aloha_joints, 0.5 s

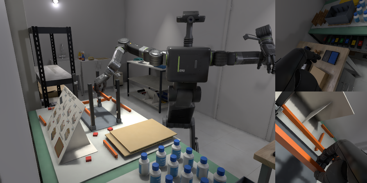R joints 67 131 -91 130 46 -61 66, 127 -617 193, -24 -16 -96, 60 -80 -1, 6, tips 14 34 124, 23 54 125, 6 55 125, -9 40 61, -19 36 57. L joints 92 95 -51 131 95 -92 37, 297 370 407, 0 0 -100, -100 0 0, 96, tips 15 12 123, 21 -106 124, 4 -106 125, -13 -107 122, -28 -104 102. Torso joints 386. Base. Camera 1367 -233 598, -95 -9 -30, -9 100 0
[1.607, 1.650, -0.882, 2.279, 1.657, -1.602, 0.641, 1.00, 0.015, 0.012, 0.123, 0.021, -0.106, 0.124, 0.004, -0.106, 0.125, -0.013, -0.107, 0.122, -0.028, -0.104, 0.102, 1.168, 2.291, -1.581, 2.267, 0.810, -1.072, 1.154, 0.06, 0.014, 0.034, 0.124, 0.023, 0.054, 0.125, 0.006, 0.055, 0.125, -0.009, 0.040, 0.061, -0.019, 0.036, 0.057, 0.386, 0.000, 0.000, 0.000]

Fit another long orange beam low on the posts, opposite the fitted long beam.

[1.606, 1.655, -0.883, 2.282, 1.657, -1.597, 0.640, 1.00, 0.015, 0.012, 0.123, 0.021, -0.106, 0.124, 0.004, -0.106, 0.125, -0.013, -0.107, 0.122, -0.028, -0.104, 0.102, 1.225, 2.190, -1.816, 2.293, 0.569, -1.090, 1.367, 0.00, 0.017, 0.052, 0.118, 0.021, 0.044, 0.121, 0.005, 0.045, 0.120, -0.010, 0.040, 0.060, -0.019, 0.036, 0.057, 0.387, 0.000, 0.000, 0.000]
